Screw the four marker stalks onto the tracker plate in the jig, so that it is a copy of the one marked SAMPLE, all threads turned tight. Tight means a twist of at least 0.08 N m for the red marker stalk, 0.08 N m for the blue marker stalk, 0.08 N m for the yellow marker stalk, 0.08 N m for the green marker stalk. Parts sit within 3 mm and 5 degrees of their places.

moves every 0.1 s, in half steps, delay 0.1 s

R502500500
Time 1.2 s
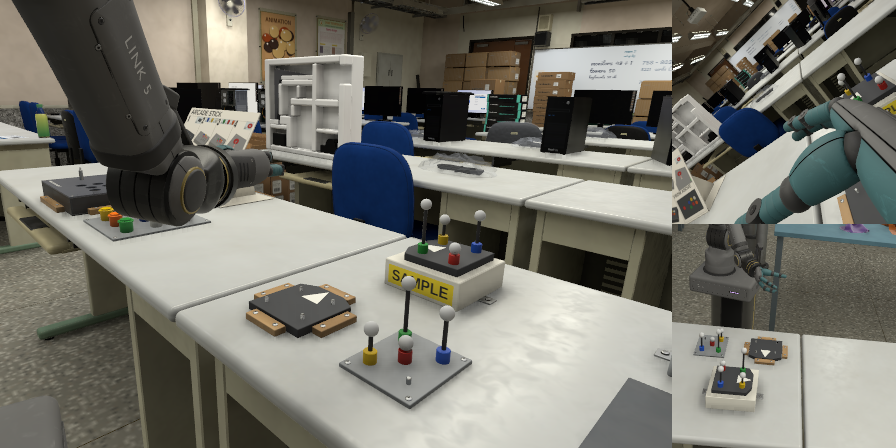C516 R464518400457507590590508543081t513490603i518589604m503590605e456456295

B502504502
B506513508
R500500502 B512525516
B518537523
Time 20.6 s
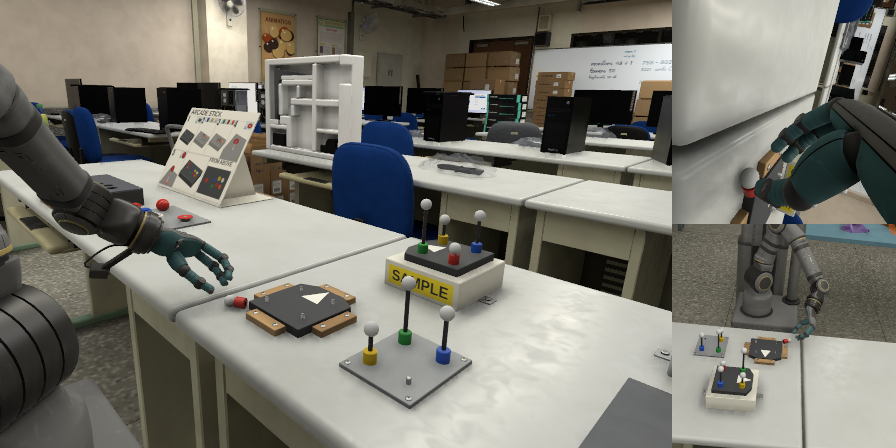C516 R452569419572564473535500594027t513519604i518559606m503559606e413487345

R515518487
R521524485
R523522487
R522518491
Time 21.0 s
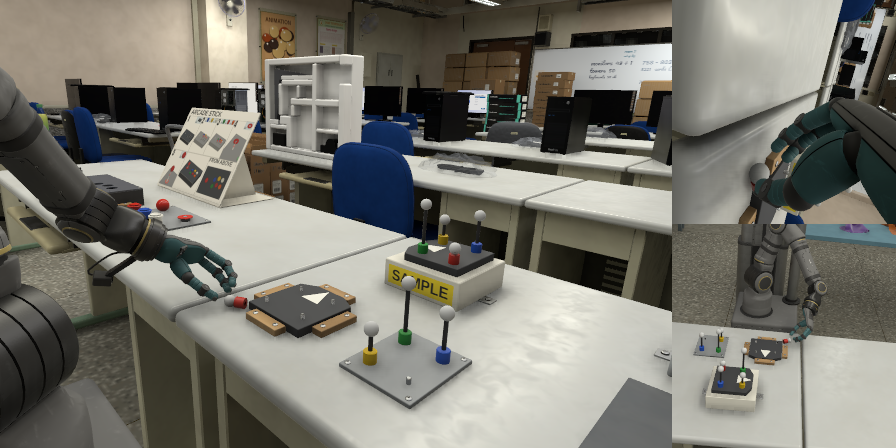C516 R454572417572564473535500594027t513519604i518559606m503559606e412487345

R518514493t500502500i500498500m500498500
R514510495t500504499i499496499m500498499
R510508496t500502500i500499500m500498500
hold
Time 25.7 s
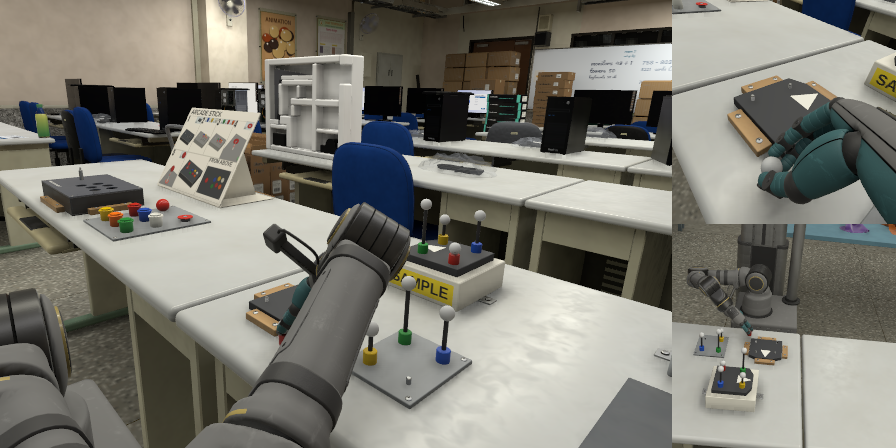C516 R484568385441580512528506596012t513525605i518552605m503549605e474556287

hold
hold
hold
hold
R498498502
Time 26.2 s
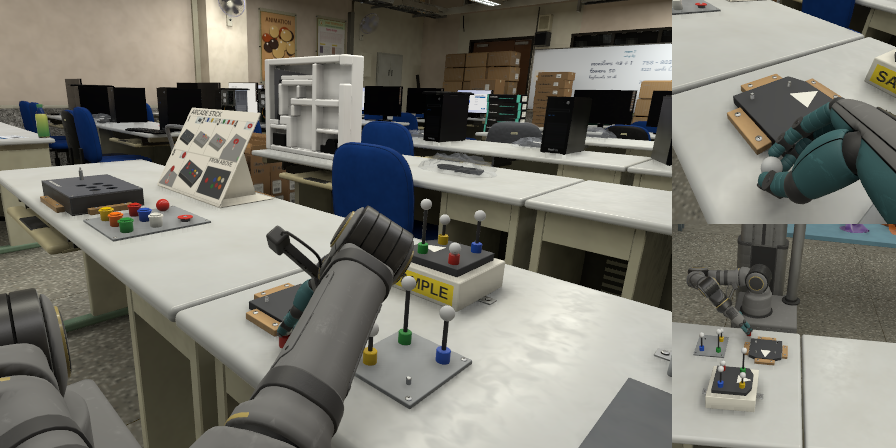C516 R484568384440580512528507596012t513525605i518552605m503549605e474556287

hold
hold
hold
R500504502
R502510502
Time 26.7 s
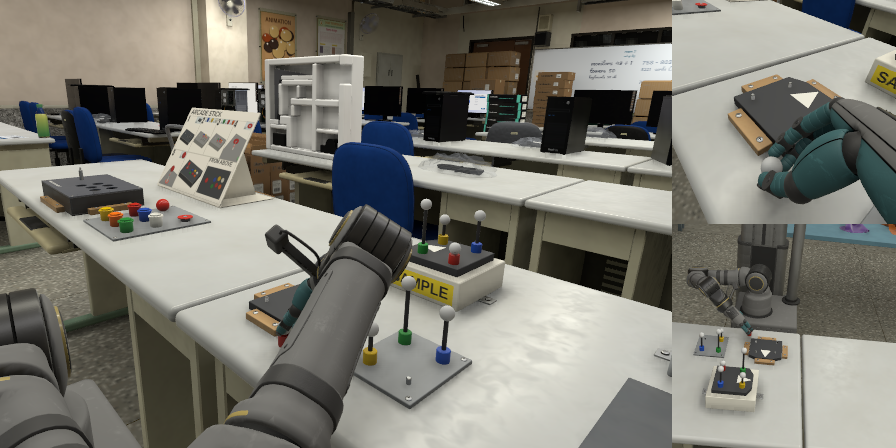C516 R484568385441580512528507596012t513525605i518552605m503549605e474556287

R502512500
R502510500t500504499i500499500
R500506500t500501500m500499500
Rt500499500i500501500m500501500
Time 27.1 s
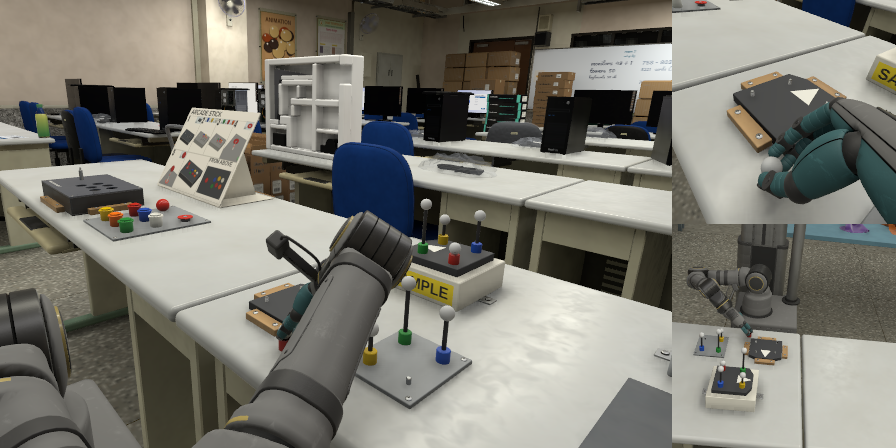C516 R484569385441580512528507596012t513525605i518552605m503549605e473557287

Rt500498500i500501500m500502500
Rt500498500i500502500m500502500
Rt500497500i500503500m500503500
Rt500495500i500506500m500507500
Rt500496500m500508500
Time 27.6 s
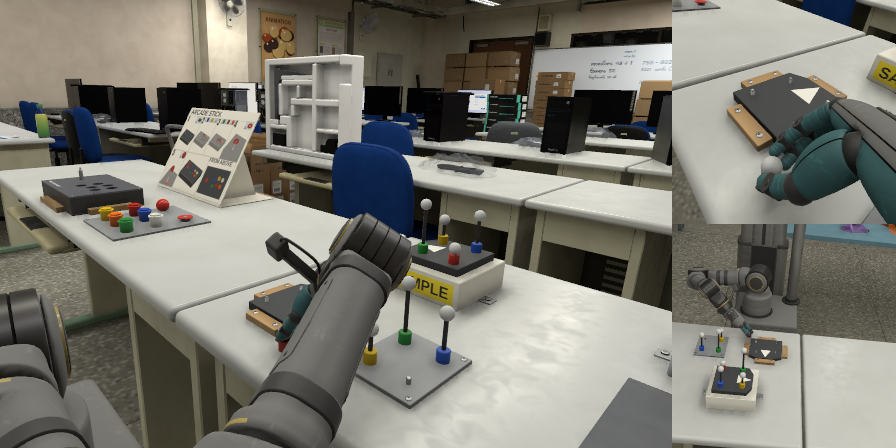C516 R484570385441580512528507596017t513523605i518554605m503551605e473557287

hold
hold
hold
hold
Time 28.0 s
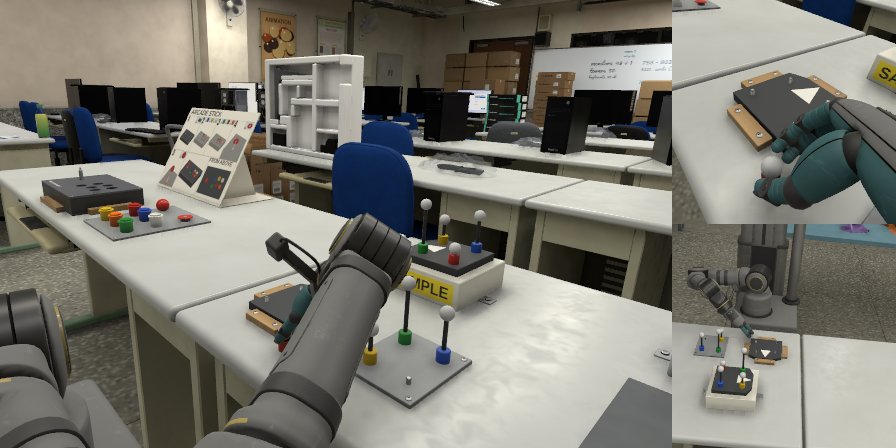C516 R484570385441580512528507596027t513519605i518559605m503559605e473557287

R502498500
R506490500
R510480500
R518464497t500501500
R524454497
R520462497
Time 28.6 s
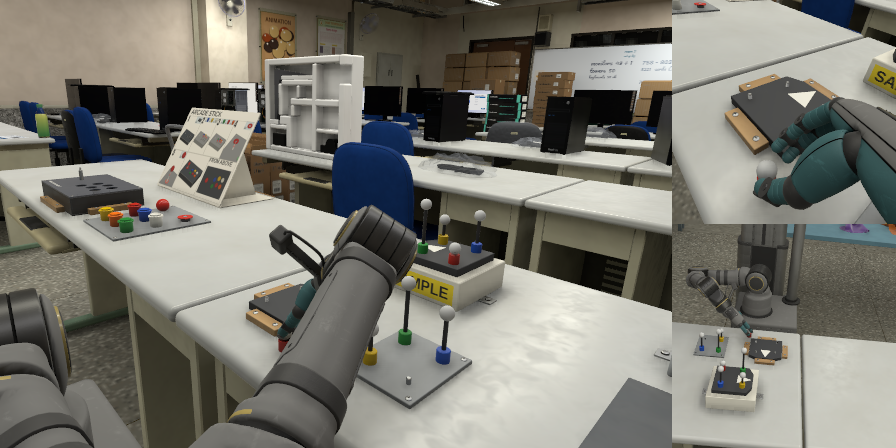C516 R485567384441580511528507596027t513519605i518559605m503559605e474555288

hold
hold
hold
hold
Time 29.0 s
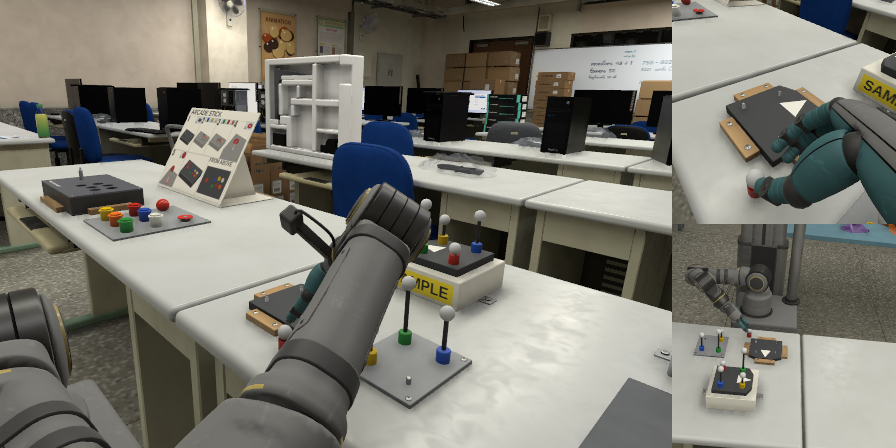C516 R488562384441580511528507596027t513520605i518559605m503559605e475553289

R494498500495526484500e477484475
R488496501489552466500
R480496501480570453500
R478496503476576449500e426380461
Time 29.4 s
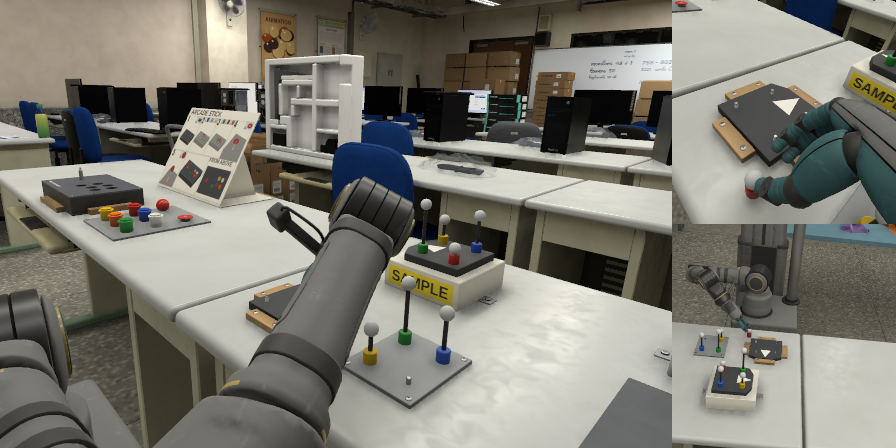C516 R487562384448584516540507591026t513520605i518559605m503559605e472550285

R478498505470578451500e436356491
R478498507464578455500
R480498509460576462500
R482496509463572468500
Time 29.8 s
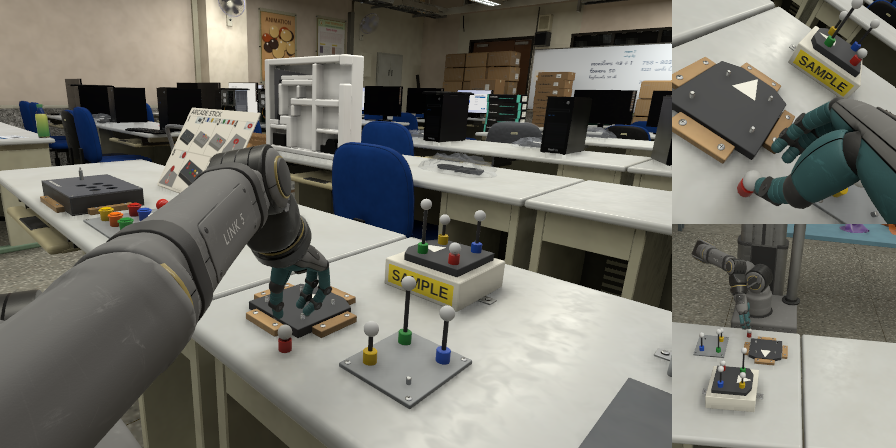C516 R485562384482597515577504564026t513520605i518559605m503559605e461527282

R488496508473550477500
R494496504485528487500
hold
hold
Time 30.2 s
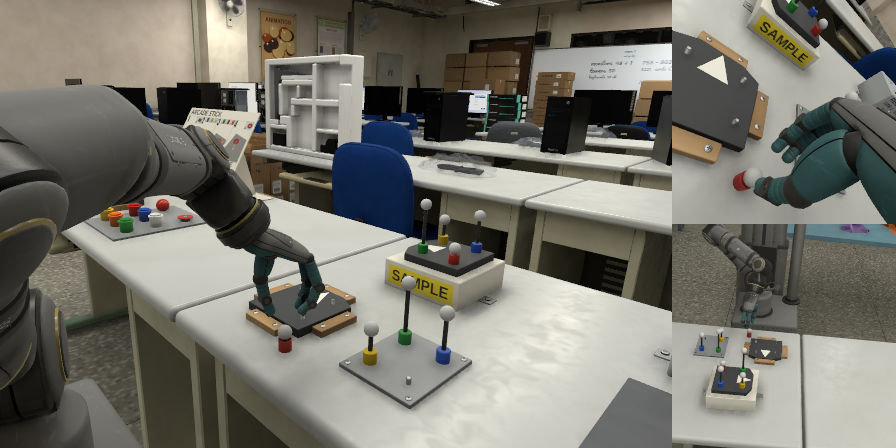C516 R483562385500600501593500536026t513520605i518559605m503559605e457506295

hold
hold
R502516500
R502530500
R502538502500500502500
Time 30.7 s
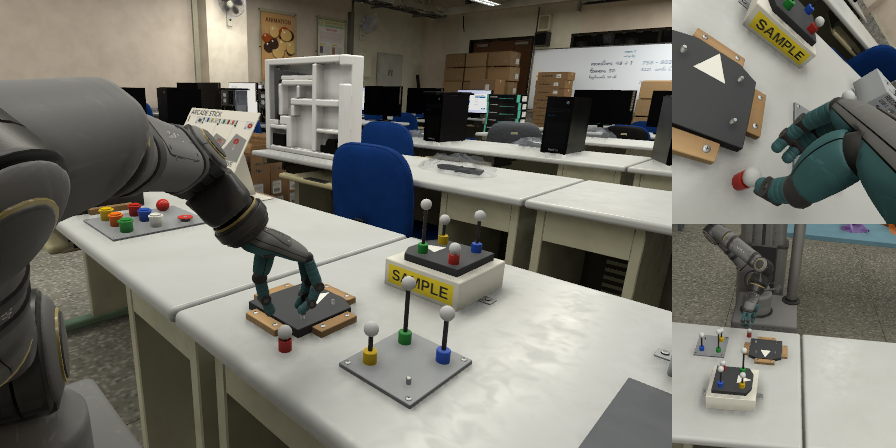C516 R483562385500600500594500535026t513520605i518559605m503559605e457505296

R502534502t500502500i500499500m501499500
R502524502t500501500i500498500m501498500
hold
Ri500499500m500499500
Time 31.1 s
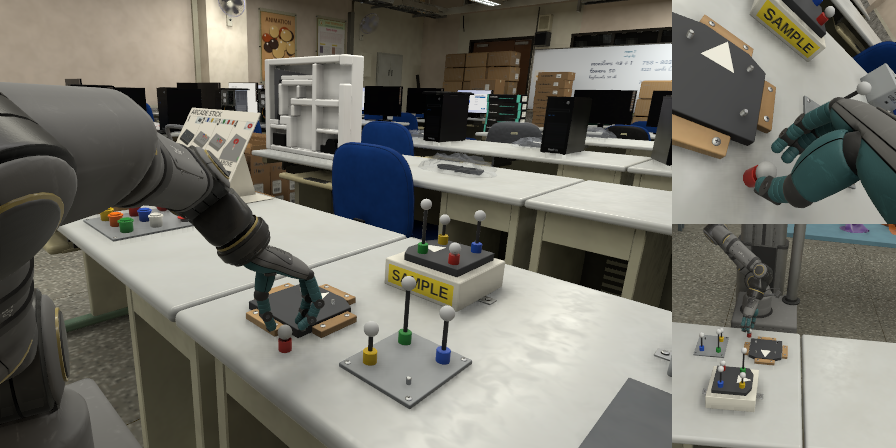C516 R483568385499600500594501535025t513521605i518558605m504558605e457505297

hold
hold
R500500500498516500500
R500500500498532498500
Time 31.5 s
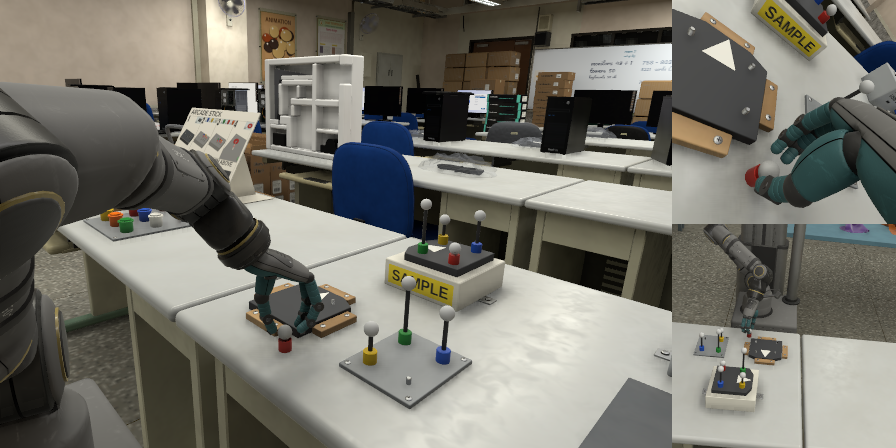C516 R483568385499600500594500534024t513521605i518557605m504557605e457505297

R500502500498542498500
R500504500500544498500
R500506500500532500500
R502506500
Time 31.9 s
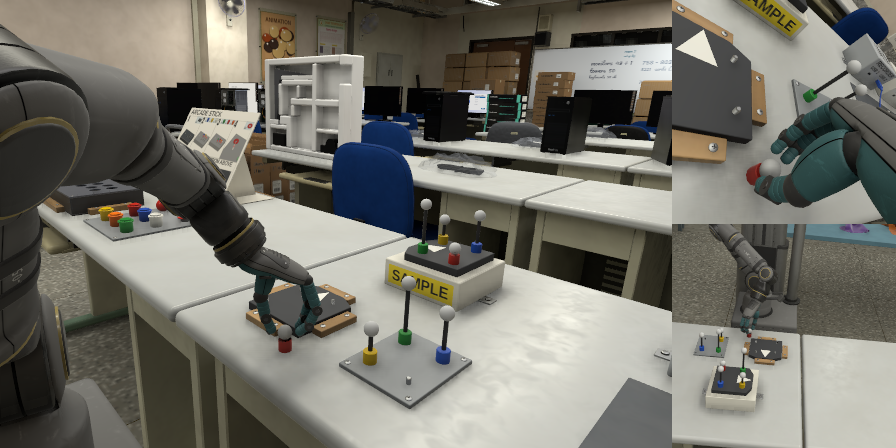C516 R483569385500600500599500512024t513521605i518557605m504557605e455499304

hold
R502502500500502500500
hold
Rt500504500i500497500m500497500
Rt500506500i500495500m500495500
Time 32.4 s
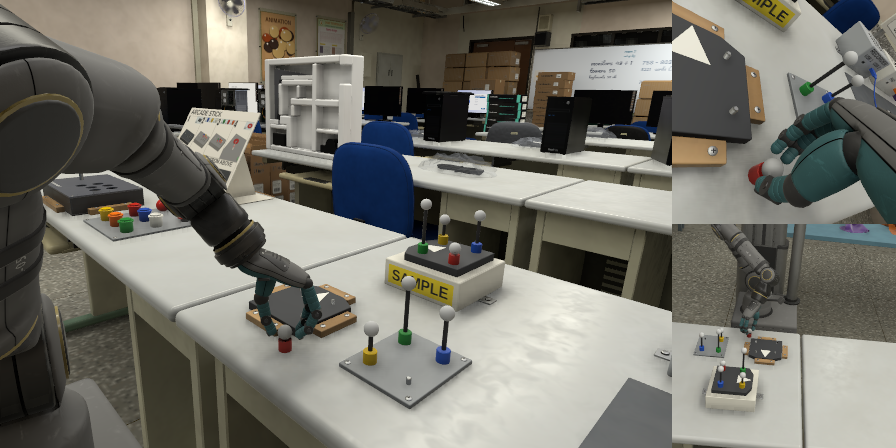C516 R483569385500600500600500507024t513521605i518557605m504557605e455497307

Ri500494500m500495500
Rt500506500i500494500m500494500
Rt500501500i500494500m500494500
Rt500503499i500498499m500499499
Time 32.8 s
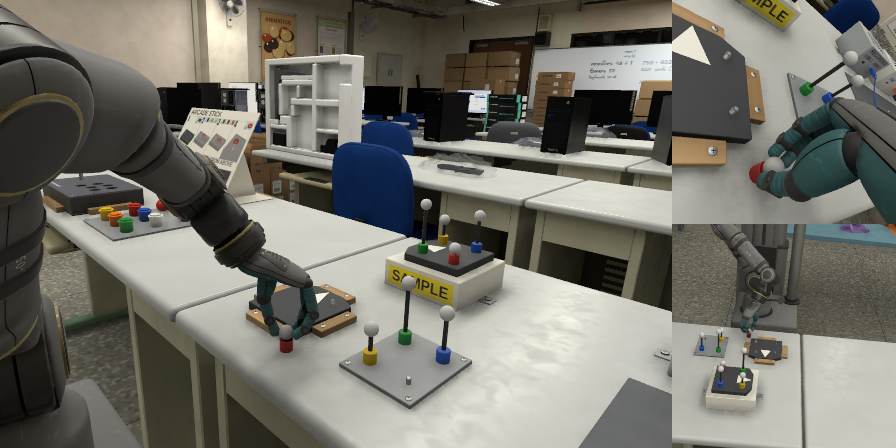C516 R483569385500600500600500507014t513525605i518552606m504552606e455497307

Rt500506498i500497499
R500494500
R500486500
R500472500m500498500
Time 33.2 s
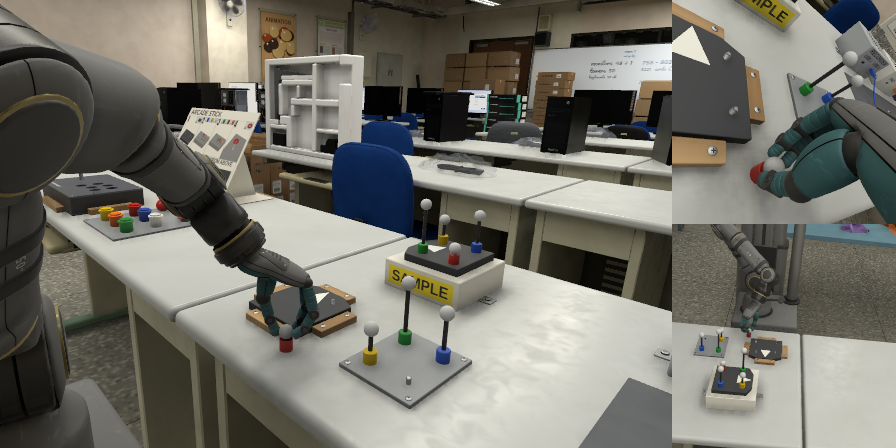C516 R483569385500600500600500507013t513526605i518552606m503553605e455497306

R502466500
R502472500
hold
hold
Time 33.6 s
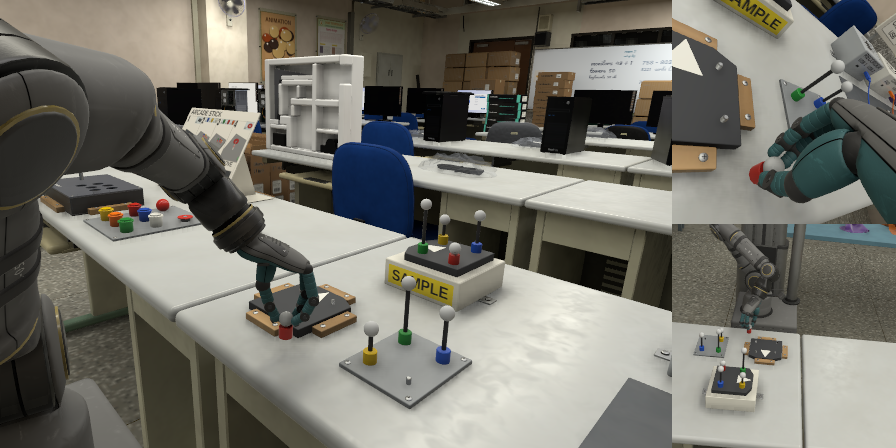C516 R483564385500600500600500507013t513526605i518552606m503552606e455498305

hold
hold
R496480510500460500500
R493462522500418500500
R488454537502384500500
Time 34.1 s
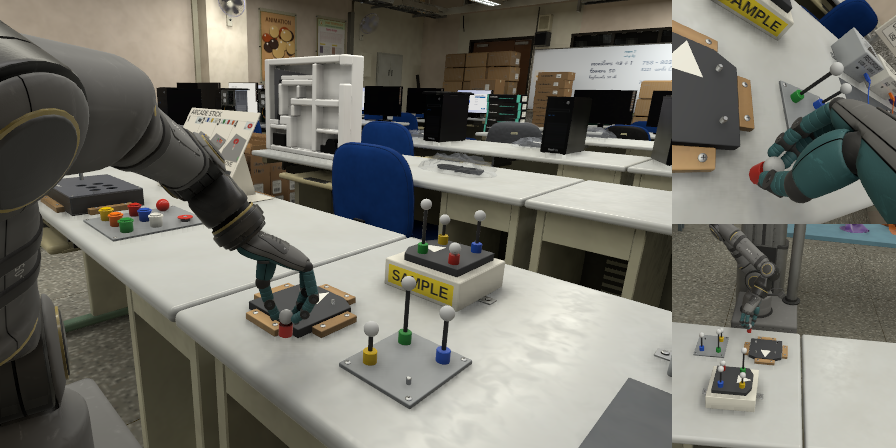C516 R483563386500600499599500512013t513526605i518552606m503552606e456499303

R484462549502372500500
R480474559504368498500
R479486563504368498500
R479494565504368500500
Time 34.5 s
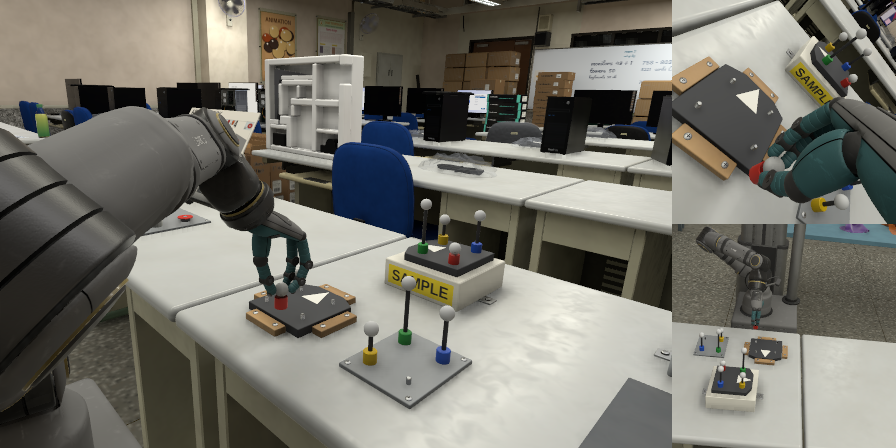C516 R480557393500600500569500572013t513526605i518552606m503552606e466515294

R477500567504366500500
R477502567504366500500e596596592
R477506567504368500500e587588612
R478516559502376502500e569574619
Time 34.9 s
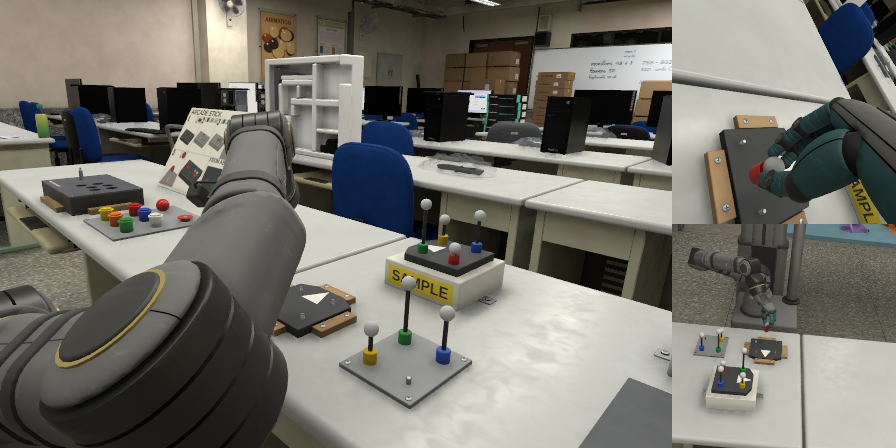C516 R476556404499600501500499600013t513526605i518552606m503552606e482531302

R482524549502390502500e549558614
R487520533502424502500
hold
R498504506
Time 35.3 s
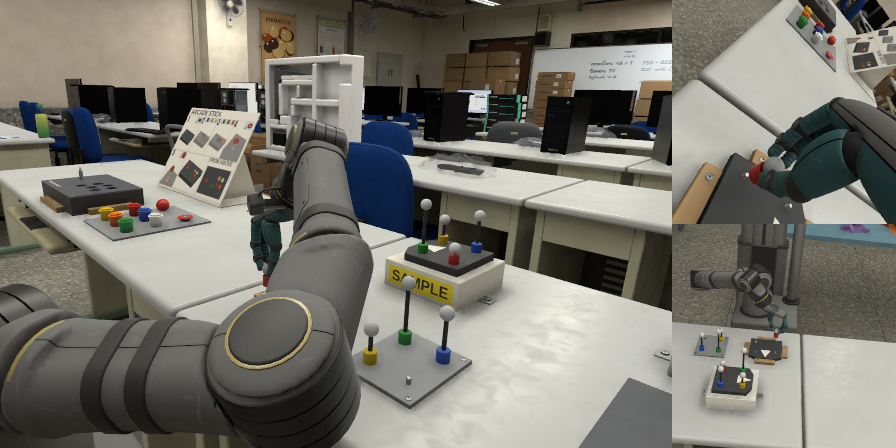C516 R473559412497600501440497580013t513526605i518552606m503552606e491542320

hold
hold
hold
R498508498
R496518498
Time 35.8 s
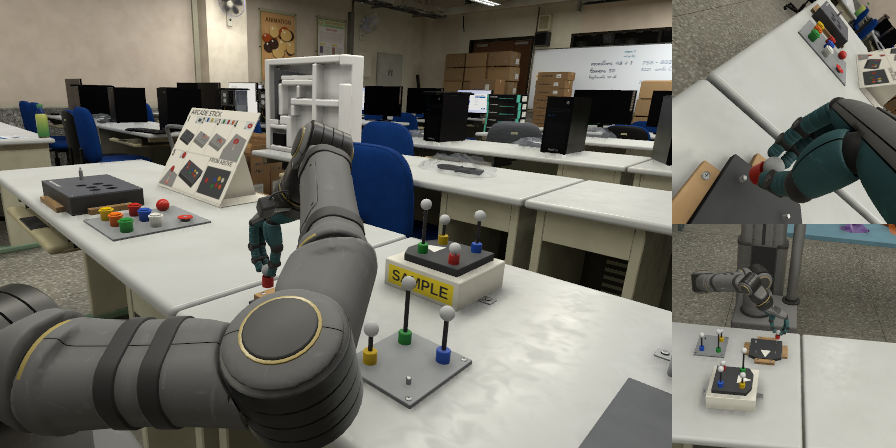C516 R473560413497600501435497576013t513526605i518552606m503552606e492542322

R498522498
R500520498
R500514500
R500510500
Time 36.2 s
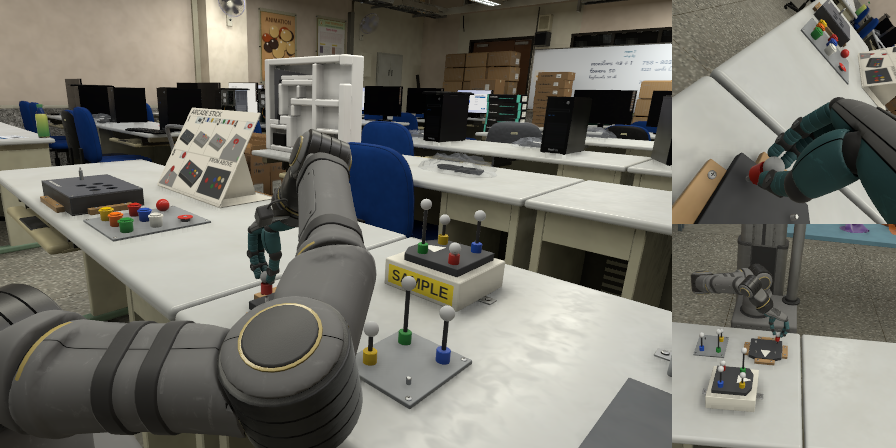C516 R472563413497600501435497576013t513526605i518552606m503552606e492544321

R500508500
R502508500
hold
hold
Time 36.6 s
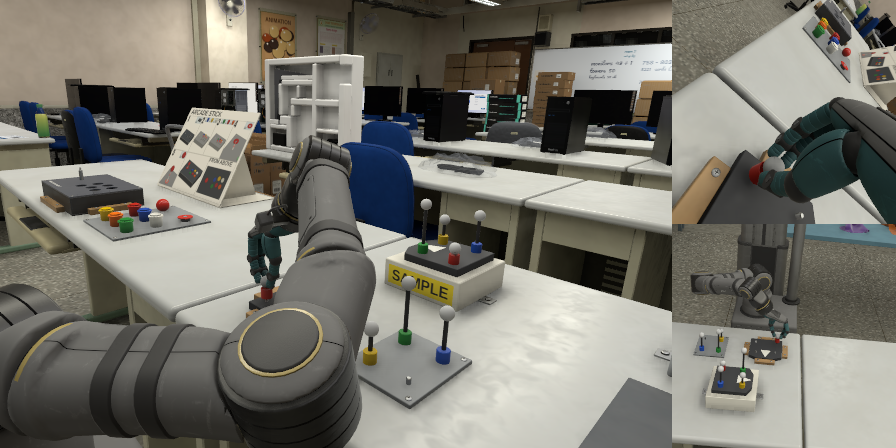C516 R472564413497600501435497576013t513526605i518552606m503552606e492544320

R500500500
hold
hold
R500500500
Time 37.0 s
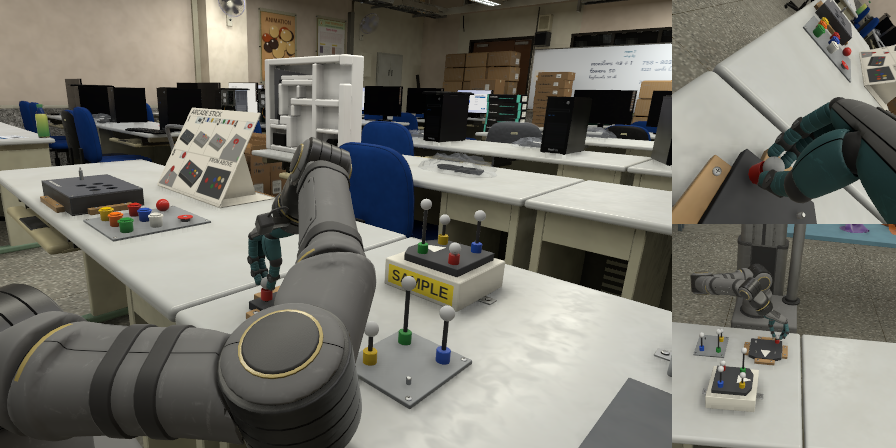C516 R473565413497600501435497576013t513526605i518552606m503552606e492544320

R500502500
R498504500
R500506500
R500504500
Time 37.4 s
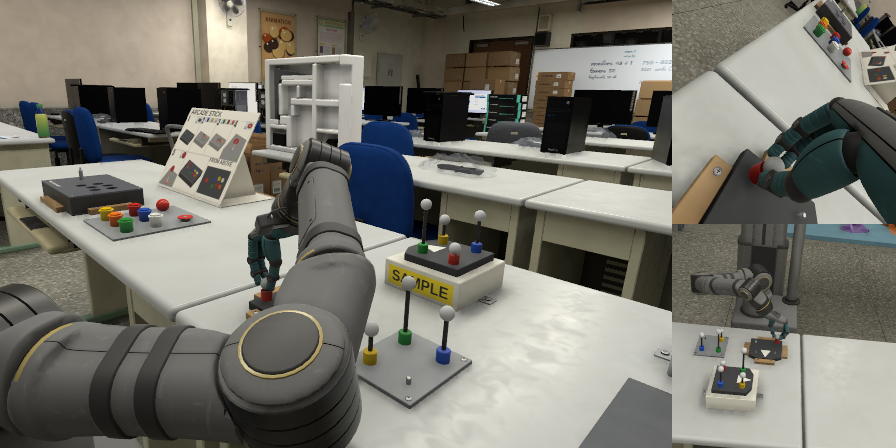C516 R472565413497600501435497576013t513526605i518552606m503552606e492545320

hold
hold
R500502500498500496500t502506498i499495498m500497498
R498502500498500494500t502510497i499492497m500496498
R498500500498500494500t502514496i499490496m500495497
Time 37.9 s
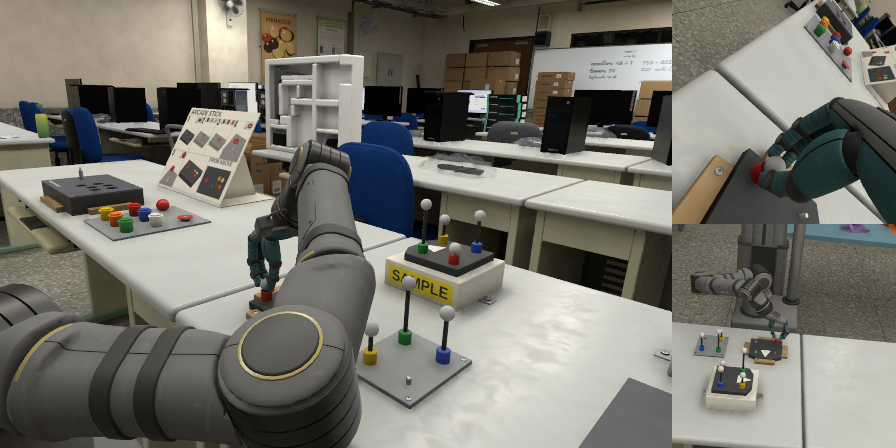C516 R472565413497600501435497576013t513526605i518551606m503552606e492544320

R500500500498508496500
R500500502498546498500i499492497e491480470
R500500502500590500500
R500498504500624500500t501511497i500493498m501496499e461414434
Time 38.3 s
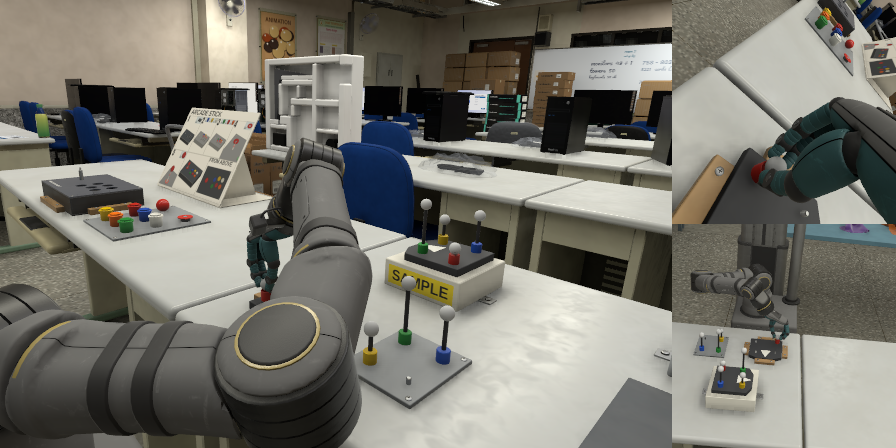C516 R472566413500600500441501581011t513527604i518550605m503551604e491542319

R498500502502638500500t501510497i500494498
R498500504502642500500t501511497i500493498e435358477
R498500504502642500500t502513496i499492497
R500502504502642500500i499491497m500495498
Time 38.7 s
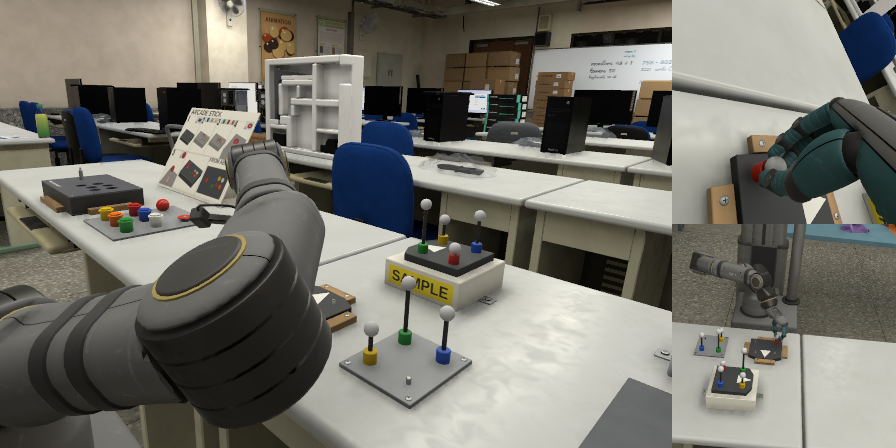C516 R472566413500600499511501599012t513527605i518551605m504552605e484525310

R502502504502644500500e419368583
R504500504502644498500i499492497
R504500504502646498500
R504500502502646496500e410426634
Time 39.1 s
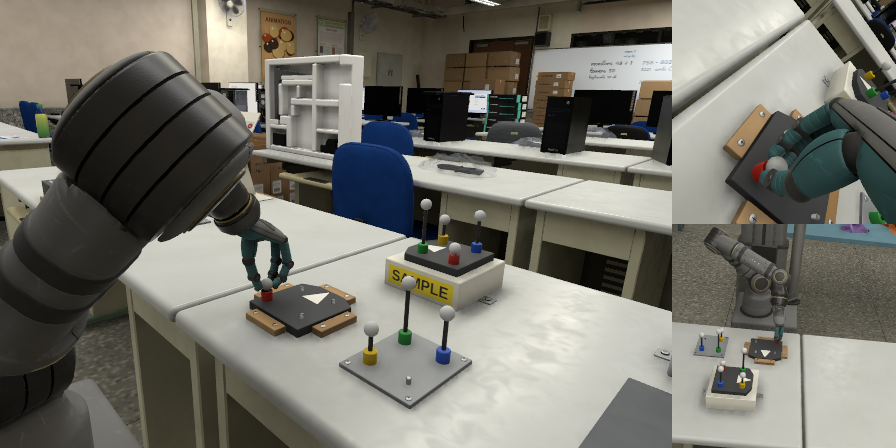C516 R472566414499600499580502560011t513527604i518550605m503551605e471502322

R504498502502646496500e428456633
R504496500500646496500e463492626
R504496500500646498500
R504498498498644498500e498530606
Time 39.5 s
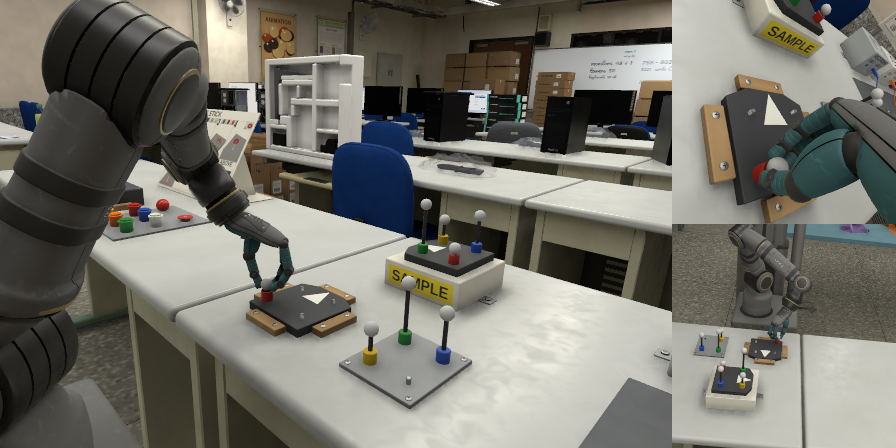C516 R473566414499600500598501481010t513527604i517549604m503551605e459493343

R502498496498636498500t502510497i500495499m500497499e490526591
R500498498498598498500t501504499i500498499m500499499
Rt500499500i500501500m500501500
R500498500498520500500t500498500m500501500
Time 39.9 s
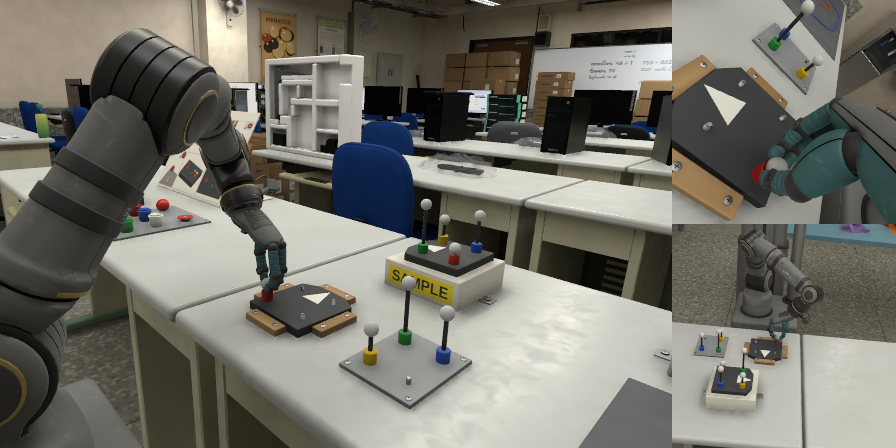C516 R473566414500600500558500418011t513527605i518550605m503552605e458497358

Rt500498500i500502500m500502500
Rt500498500i500502500m500502500
Rt500495500i500506500m500506500
Rt500495500i500507500
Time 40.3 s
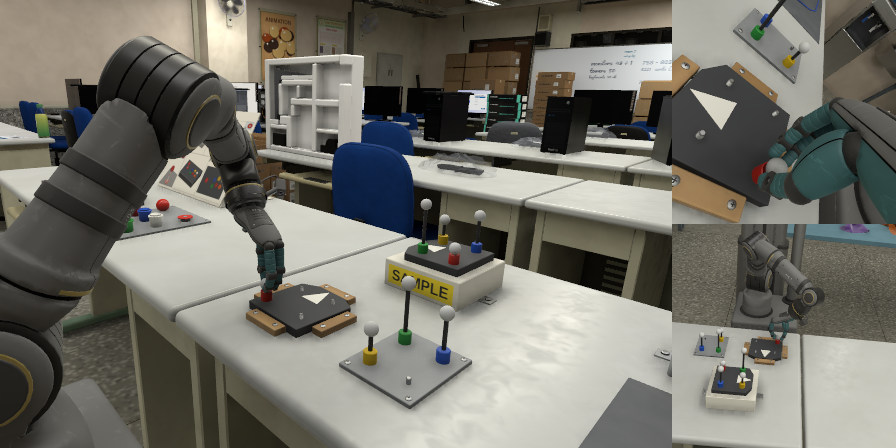C516 R473566414501600500550499414016t513524605i518552605m503554605e458498360

hold
hold
R502500498500492500500e488492497
R500500500502454500500e463470478
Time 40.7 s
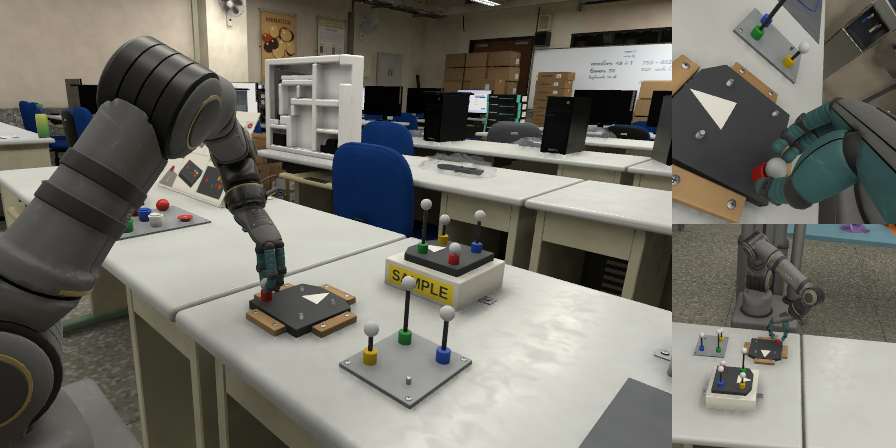C516 R473566414500600499550499414026t513520605i518559605m503559605e458498360

R498500500502410500500
R498498500500374500500
R498498500500360500500
R496498498498358500500
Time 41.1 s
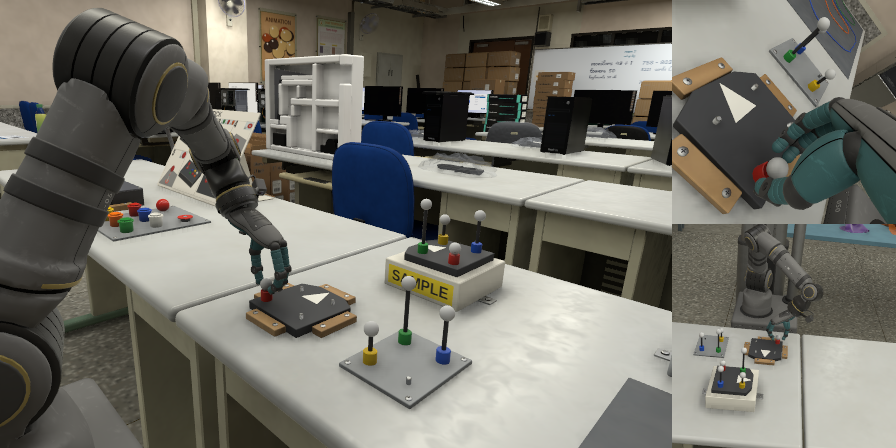C516 R473566414500600501580501440027t513520605i518559605m503559605e451492354

R494502496498360500500
R496504496498362498500
R502498500502366498500
R504490502506376498500
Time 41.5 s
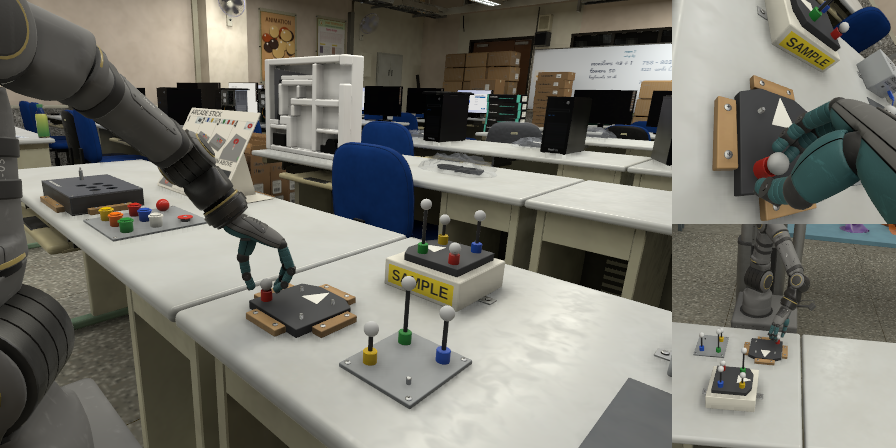C516 R472567414498600498598502518027t513520605i518559605m503559605e423485341

R504490502506388498500
R504494500504400498500
R504498500502404500500
R504500498500406500500
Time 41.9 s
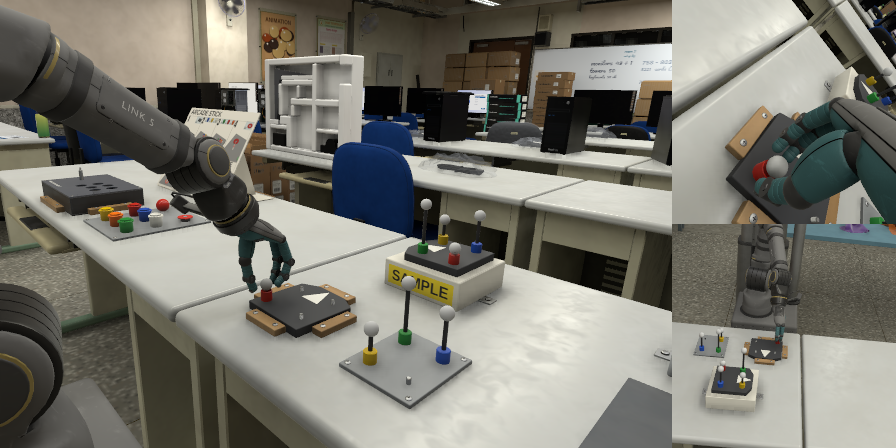C516 R472566414500600499566501575027t513520605i518559605m503559605e419485332

R504500498500406500500
R504500498502396500500
R502498498502380500500
R504498500504366500500
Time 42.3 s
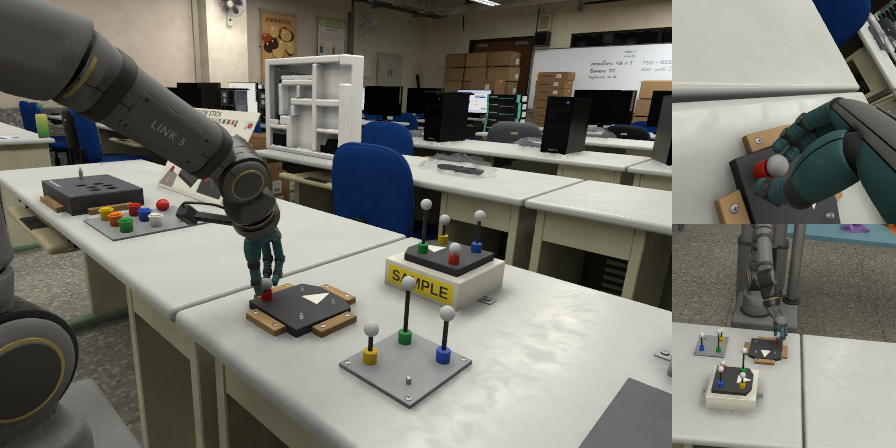C516 R472566413500600498517502598027t513520605i518559605m503559605e428484331

R504496500504358500500
R506498498502354502500
R506500498500352502500
R506502496500352502500
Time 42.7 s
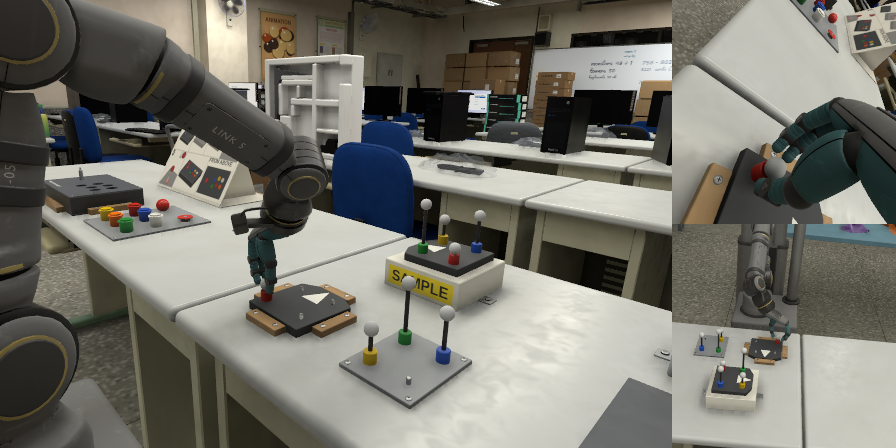C516 R472566413501600500443501582027t513520605i518559605m503559605e437486345

R506502496498354502500
R504500496498380502500
R504500498498424502500
hold
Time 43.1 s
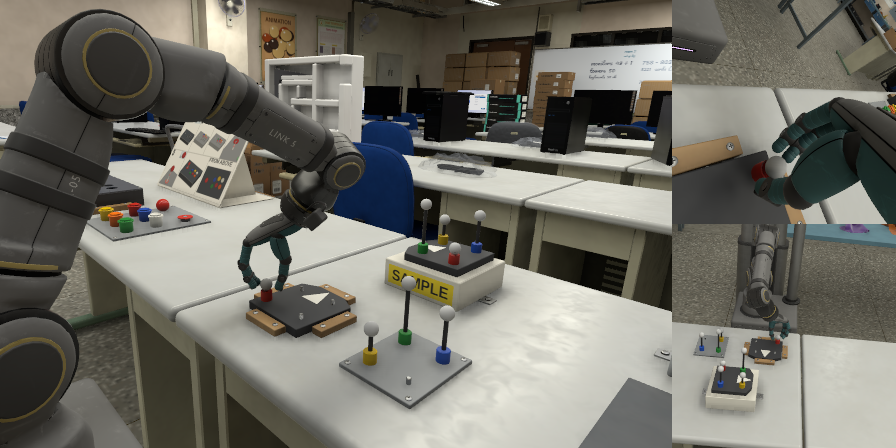C516 R473566413501600500401501514027t513520605i518559605m503559605e446493361

hold
hold
hold
hold
hold
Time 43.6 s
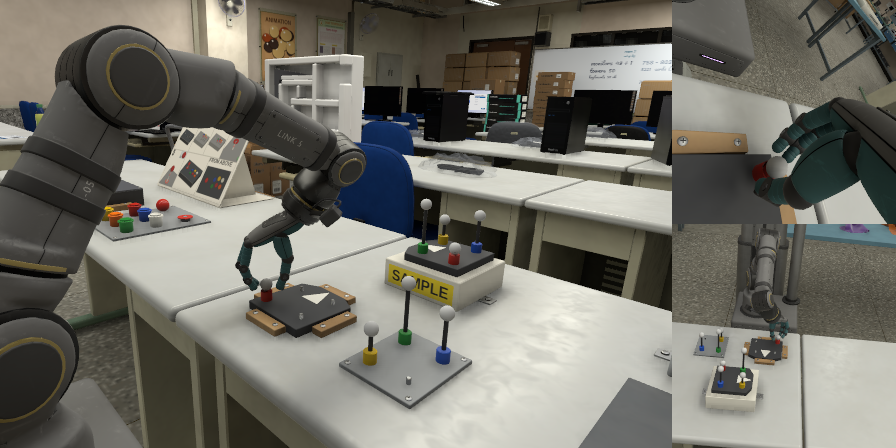C516 R473566413500600500400500499027t513520605i518559605m503559605e447495363

R500496504t500502499i500501500
R500494506t500506499i500498500m500499500
Rt500503500i500499500m500498500
Rt500504500i500497500m500495500
Rt500503500i500497500
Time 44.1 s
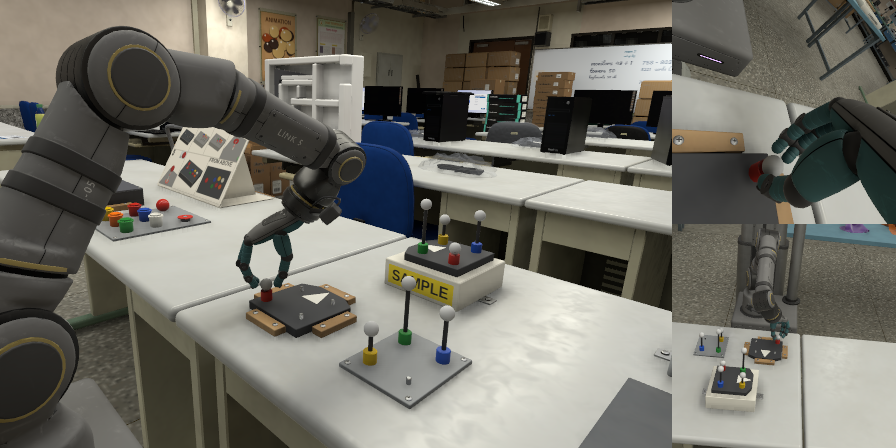C516 R473565413500600500400500499022t513523604i517558605m503558605e447495363

Rt500503500m500495500
Rt500503500i500497500m500495500
Rt500503500i500497500m500495500
Rt500498500i500497500m500495500
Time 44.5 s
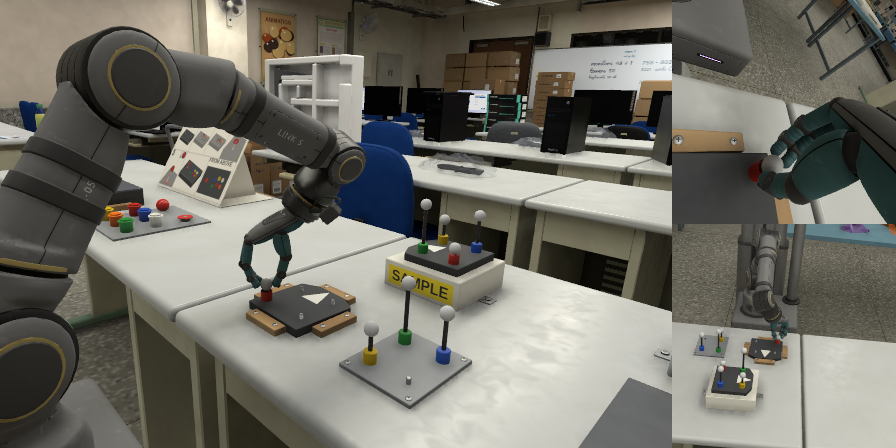C516 R473565413500600500400500499015t513526604i517555605m503552605e447495363

R500500500i500498500m501500500
Rt500505499m500499499
Rt501511497i500496498m500497498
Rt501515496i500493498m500496498
R500500500500508500500t501513496m500496498
R500500500500542500500t501510497i500494498
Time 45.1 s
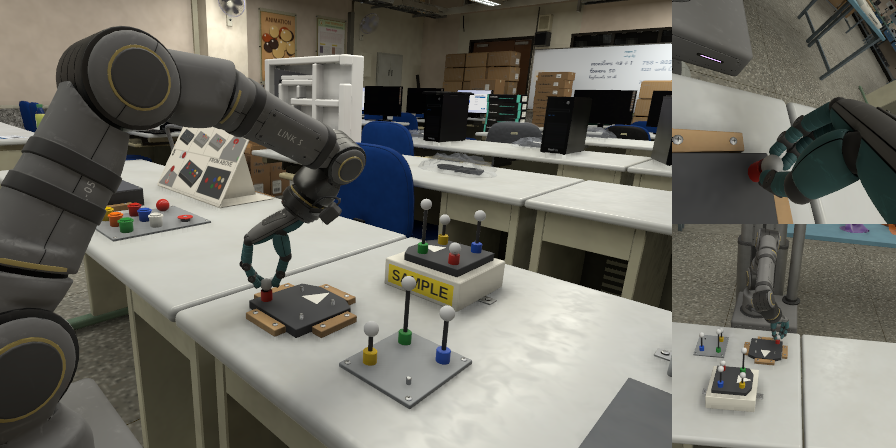C516 R473565414500600500400500499012t513527604i518553605m503550605e447495363

R500500500500582500500t500507498i499495499m500497499
R500500500500614500500
R500498500502628502500
R502500500502632502500t501509497i500495498
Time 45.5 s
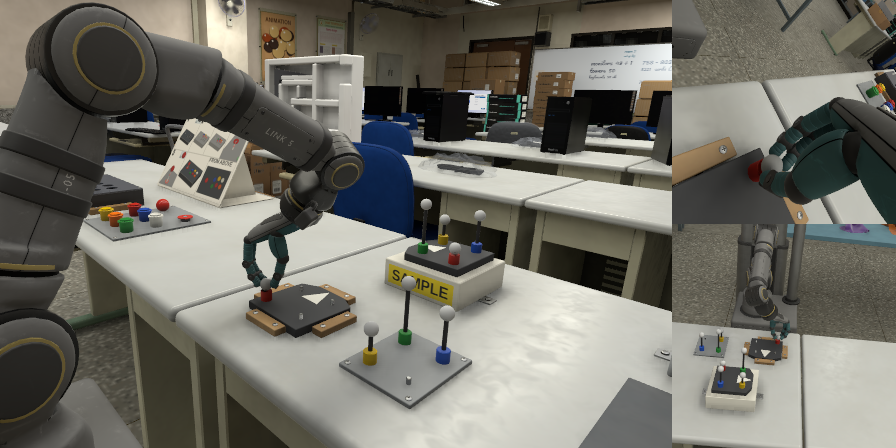C516 R473565414501600499410501544012t513527604i517553605m503550605e445491358

R502500500502632500500t501511497i500494498
R502500500500632500500t501512496
R500500500500630500500t501513496i499494498m501497499
R500500500502628500500
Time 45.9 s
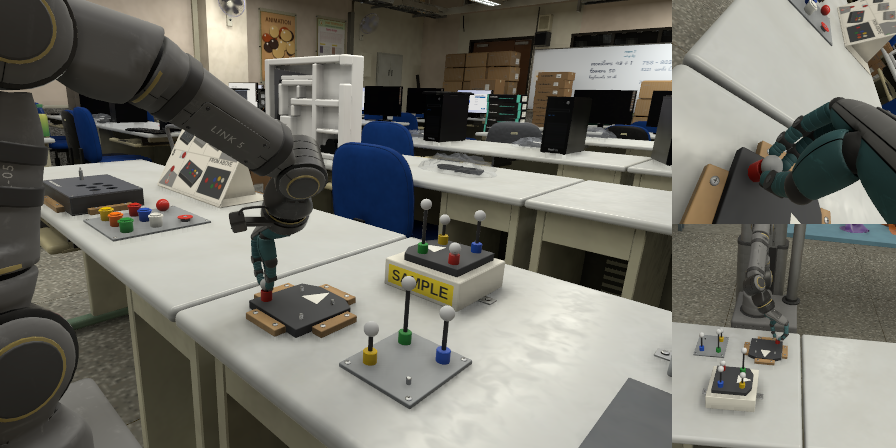C516 R473565413500600499465501594011t512527604i518552605m503549605e435485343

R500500500502624500500
R502498502502614500500t503512497i500493498e442502464
R502498504502604498500
R502500504502598498500e431506517
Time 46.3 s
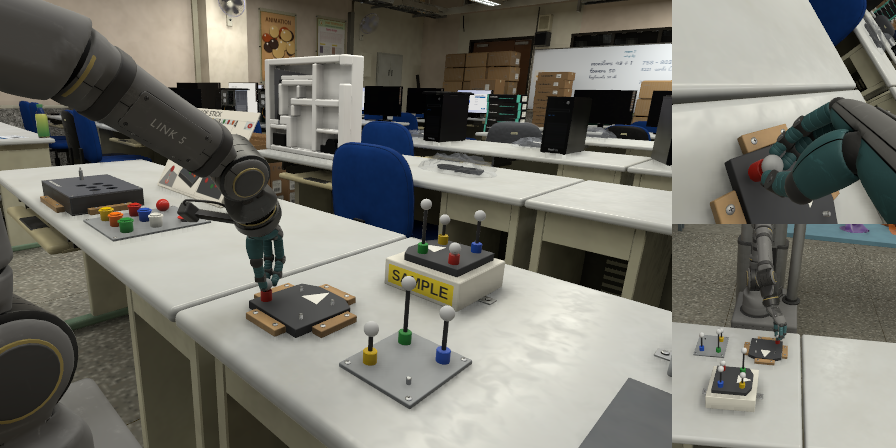C516 R472565413499600499534501594011t512528604i518553605m504550605e427485331

R502500504502598498500
R502500502500602498500
R502502502500610498500
R504502502500620498500e457516574
